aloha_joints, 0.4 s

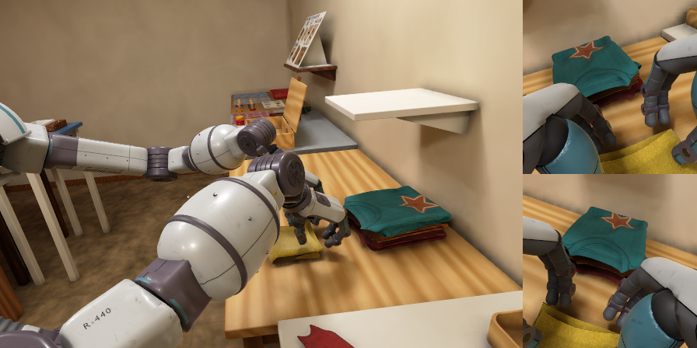R joints 109 28 -71 85 58 -67 60, 904 18 50, -9 30 -95, 100 4 -8, 40, tips 21 28 153, 30 88 154, 6 88 154. L joints 94 33 -48 91 50 -77 51, 895 109 49, -6 -31 -95, -100 -4 8, 42, tips 21 -27 153, 30 -89 155, 6 -89 154. Torso joints 289. Base. Camera 753 -588 493, 5 92 -40, 99 -9 -7
[1.638, 0.580, -0.833, 1.586, 0.874, -1.341, 0.883, 0.35, 0.021, -0.027, 0.153, 0.030, -0.089, 0.155, 0.006, -0.089, 0.154, 1.910, 0.487, -1.247, 1.486, 1.005, -1.166, 1.046, 0.34, 0.021, 0.028, 0.153, 0.030, 0.088, 0.154, 0.006, 0.088, 0.154, 0.289, 0.000, 0.000, 0.000]

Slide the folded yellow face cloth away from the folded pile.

[1.647, 0.578, -0.831, 1.588, 0.853, -1.337, 0.888, 0.42, 0.021, -0.023, 0.153, 0.030, -0.093, 0.155, 0.006, -0.094, 0.154, 1.917, 0.487, -1.243, 1.487, 0.987, -1.158, 1.045, 0.41, 0.021, 0.023, 0.153, 0.030, 0.093, 0.154, 0.006, 0.093, 0.154, 0.289, 0.000, 0.000, 0.000]
